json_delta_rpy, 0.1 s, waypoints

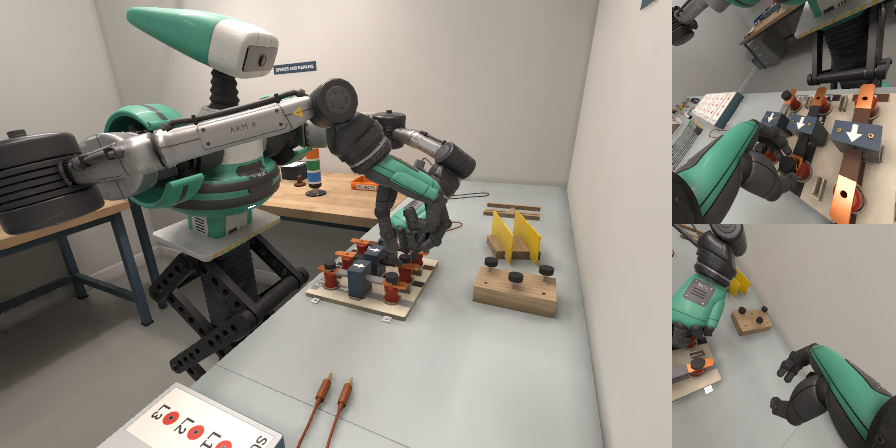R 554 -170 1001, -1 -1 -100, 84 54 -2, 30, tips 15 25 124, 23 70 125, 6 69 125, -10 40 66, -21 39 59. L 482 32 870, 0 0 -100, 65 76 0, 24, tips 15 -26 124, 23 -66 125, 5 -65 124, -10 -43 56, -22 -42 51. Base. Camera 701 -630 1216, -47 81 -36, 88 48 -6

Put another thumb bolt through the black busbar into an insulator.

{"right": {"position": {"x": 31.8, "y": 108.6, "z": -40.0}, "rotation": {"roll": -0.3, "pitch": -0.4, "yaw": 4.6}, "grip": 0.33, "thumb": {"thumb_x": -0.2, "thumb_y": -1.4, "thumb_z": 0.1}, "index": {"index_x": -0.1, "index_y": 0.4, "index_z": 0.2}, "middle": {"middle_x": 0.0, "middle_y": 0.6, "middle_z": 0.2}, "ring": {"ring_x": 0.0, "ring_y": 1.0, "ring_z": 0.4}, "little": {"little_x": 0.9, "little_y": 0.0, "little_z": 0.3}}, "left": {"position": {"x": 0.3, "y": 0.5, "z": 0.2}, "rotation": {"roll": 0.2, "pitch": -0.1, "yaw": 0.1}, "grip": 0.29, "thumb": {"thumb_x": 0.0, "thumb_y": 1.6, "thumb_z": -0.5}, "index": {"index_x": 0.0, "index_y": -1.4, "index_z": 0.1}, "middle": {"middle_x": 0.0, "middle_y": -3.0, "middle_z": 0.0}, "ring": {"ring_x": -0.1, "ring_y": -0.2, "ring_z": -0.1}, "little": {"little_x": 0.3, "little_y": 0.0, "little_z": -0.1}}, "base": {"forward": -0.2, "left": 0.3, "turn_left": 0.0}}
